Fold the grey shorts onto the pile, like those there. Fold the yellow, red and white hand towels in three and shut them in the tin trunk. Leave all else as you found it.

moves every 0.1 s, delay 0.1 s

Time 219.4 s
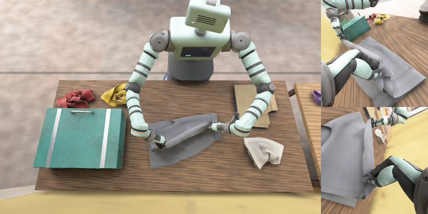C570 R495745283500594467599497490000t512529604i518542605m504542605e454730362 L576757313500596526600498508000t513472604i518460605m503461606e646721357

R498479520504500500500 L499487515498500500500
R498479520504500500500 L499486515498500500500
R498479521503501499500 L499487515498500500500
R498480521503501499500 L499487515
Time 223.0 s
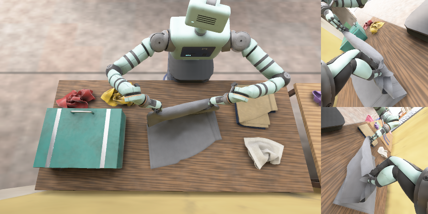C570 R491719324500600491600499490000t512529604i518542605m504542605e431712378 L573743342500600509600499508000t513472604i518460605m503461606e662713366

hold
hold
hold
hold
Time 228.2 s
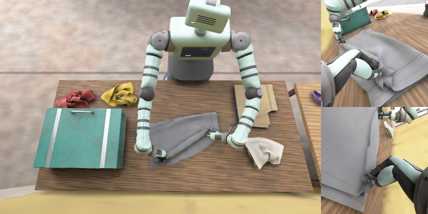C570 R497774264500593463600498496000t512529604i518542605m504542605e478725351 L577776304500591541600496509000t513472604i518459605m503461606e629727352

hold
hold
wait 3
Rt505534483i496476487 L502499502t504466483i496524486
R498497503t503523490i498487493m500498497 L503498502t502477490i498513493m501502496
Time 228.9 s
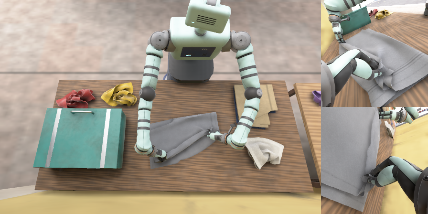C570 R497775264500593462600499496000t512529604i518542605m504542605e478725351 L577776304500591541600496509000t513472604i518459605m503461606e629728352

R497497503t501499499i500511501m500515500 L504498502t500500499i500488502m500481502
R498497504t501481500i500525501m500525501 L504498502t499518501i500475501m500475501
R498498504t501478500i500526500m500521500 L503498502t499524501i500474500m500473500
R498498504t501479500i500520498m500517499 L502498502t499522500i500477497m500482498
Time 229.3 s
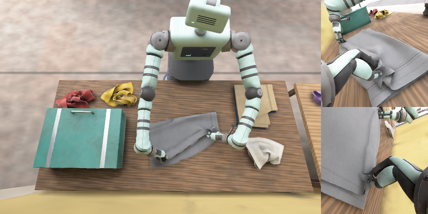C570 R496775264499593462600499496032t513517605i518560607m503563606e478724351 L579776304500591541600496509031t513483605i518439607m503440606e630727352

R498497504t500491499i500510498m500508499 L502498503t500510499i500490498m500486498
R498497505t500498500m500503500 L502498503t500502499i500497499m500491498
R499497505i500502500 L503498502
R498498504
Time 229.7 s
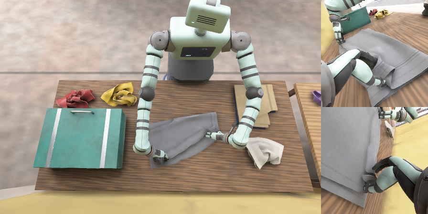C570 R495775264499593462600499496049t513508604i518570605m503570605e478724351 L580776304500591540600496509051t513492604i518429605m503426604e631728353

R498497504 L502498502m500502501
R499497504 L503498502m500504501
R498498504 L503499502m500504501
R498497504 L502499502m500503501
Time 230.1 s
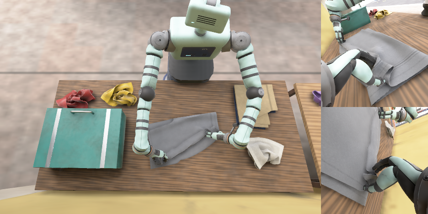C570 R494774264500593462600499496049t513509605i518570605m503570605e478723351 L581775304500591540600496509050t513491604i518430605m503428604e632728353

R498497504 L502498502
L502498502
R500497505
R500498505 L501498501
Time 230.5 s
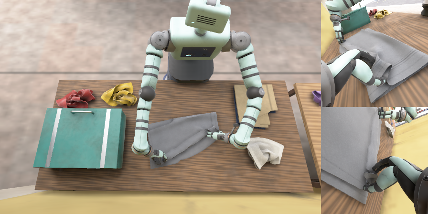C570 R493774264499593462600499496049t513509605i518570605m503570605e478723350 L581776304500591541600496509049t513491604i518430605m503430605e632728353

hold
hold
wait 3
L500498503
hold
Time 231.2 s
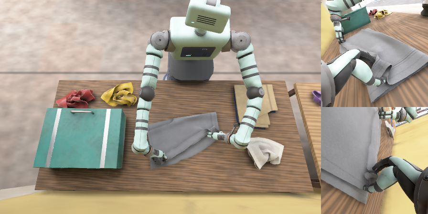C570 R493775264499593462600499496049t513509605i518570605m503570605e478723350 L581775304500591541600496509049t513491604i518430605m503430605e633728353

hold
hold
R500490504500501499500 L501492498499500500500
R499483504500502499500 L502484495497500500500
R497478504500503499500 L503479494496500500500
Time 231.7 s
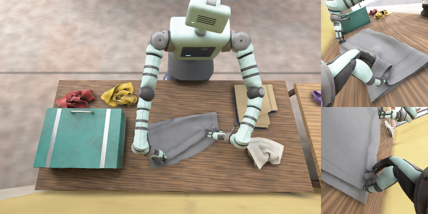C570 R493772264500593462600498495049t513509605i518570605m503570605e475724351 L582774303500592540600496509049t513491604i518430605m503430605e633726353

R496475504500504498500 L505477495495499500500
R495476505500505497500 L507477498492498500500
R495478507501506497500 L507478502490497500500
R494479510501507497500 L508480506490495500500
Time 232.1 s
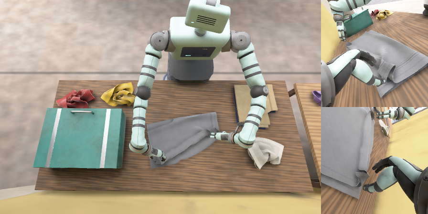C570 R491763265500593463599495488049t513509605i518570605m503570605e469727354 L584764301500595530599497511049t513491604i518430605m503430605e640722354

R493480514501508497500 L509481508490495499500
R491481519501508497500 L511483510490495499500
R490482522501507497500 L511484512490495500500
R490485523501507497500 L512486514490496500500
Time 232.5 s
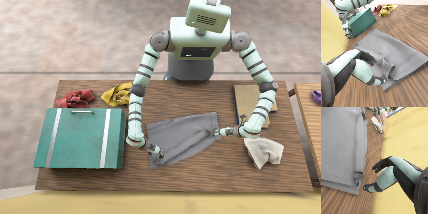C570 R487755271499593464597492476049t513509605i518570605m503570605e459733361 L588757303499599514598498520049t513491604i518430605m503430605e653721361

R490487523501506497500 L511488515491496499500
R492490520501505497500 L509491514493497499500e518494514
R494493516501503498500 L507493511495498500500
R497496509 L504496507
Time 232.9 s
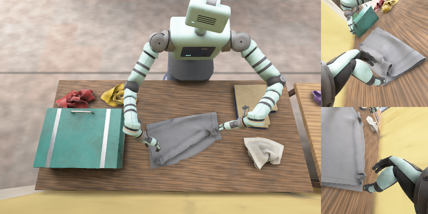C570 R484750280500594465594488468049t513509605i518570605m503570605e451736368 L593753309500600501597500525049t513491604i518430605m503430605e662718368

hold
L500499500500500500500
hold
R500498501500501500500
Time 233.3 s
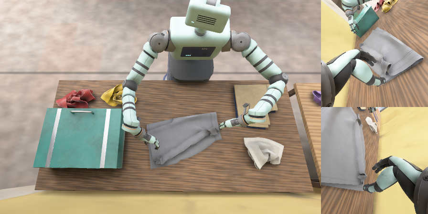C570 R483750281500594466594488468049t513509605i518570605m503570605e450736369 L593753309500600500597500525049t513491604i518430605m503430605e663718369

L500498502
R500498502500500500500
L499499502t500502500i500498500m500497500
R500499501 L493500504497499499500t500508500i500492500m500492500
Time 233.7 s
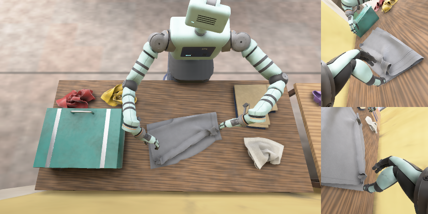C570 R483750281500594466594488467049t513509605i518570605m503570605e450736369 L593753310500600500597500525049t513491604i518430605m503430605e663718369

L487502508494498498500t500513500i500487500m500487500
L482505511492498497500t500517499i500486500m500483500
L478507512491497496500
L478509512490497496500i500494499
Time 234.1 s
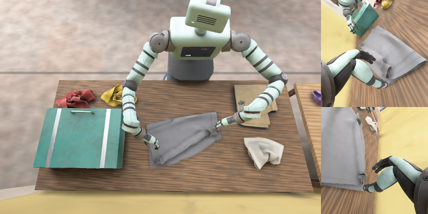C570 R483750281500594466594488467049t513509605i518570605m503570605e450736369 L587755313504599491596499528079t513506604i518415605m503415606e662720369

L479510511489497497500
L481511509490497497500
L482512508490498497500
L484513507489497496500
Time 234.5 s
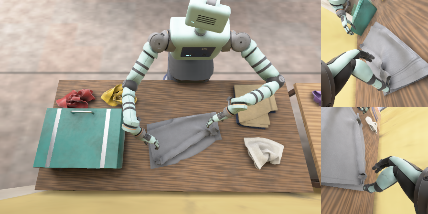C570 R483750281500594466594488467049t513509605i518570605m503570605e450736369 L578760316510597476594499533081t513510603i518411604m503411605e660725368

L486514506489497496500
L487514505490497497500
L489514504490497497500
L491516503493498497500
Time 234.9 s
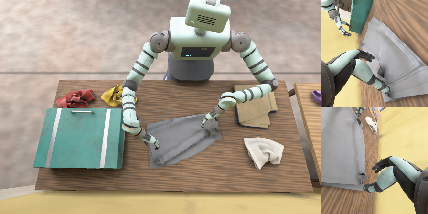C570 R483750281500594466594488467049t513509605i518570605m503570605e450736369 L572766318516591461593500537081t513510603i518411604m503411605e655733368

L493517501496499499500
L494517499498500500500
L496517499
L498514499
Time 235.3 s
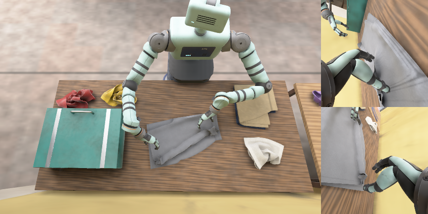C570 R483750281500594466594488467049t513509605i518570605m503570605e450736369 L569774317518588457592500539081t513510603i518411604m503411605e652739369

L499510499
L499505500
hold
hold
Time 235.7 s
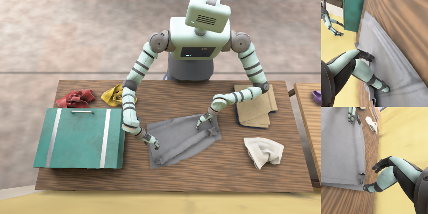C570 R483750281500594466594488467049t513509605i518570605m503570605e450736369 L568779317518588457592500538081t512511603i518411604m503411605e651741369

hold
hold
hold
L501498500
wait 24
L503499496
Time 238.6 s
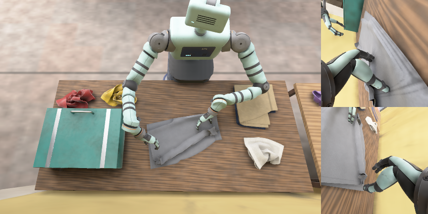C570 R483750281500594466594488467049t513509605i518570605m503570605e450736369 L568779317518588457592500538081t512511603i518411604m503410605e651741369

L505499490
L507499486
L508499483
L508498483
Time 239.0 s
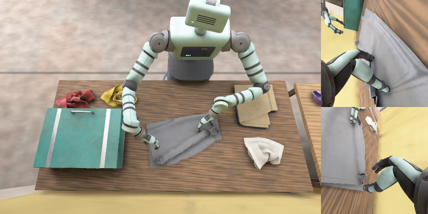C570 R483750281500594466594488467049t513509605i518570605m503570605e450736369 L570779312518588457592500538081t513511603i518411604m503410605e651739368

L508498484
L507499484
L507499484
L507498485
